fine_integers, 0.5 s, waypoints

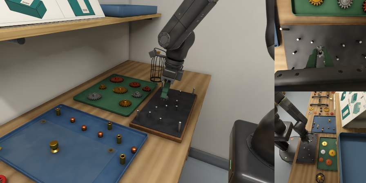R 434 -147 98, 14 2 -99, 10 -100 0, 18. Camera 263 483 428, 38 -81 -45, -90 -44 4
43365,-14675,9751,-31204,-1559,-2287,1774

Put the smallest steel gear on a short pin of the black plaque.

42034,-14862,9507,-31224,-1531,-2205,0
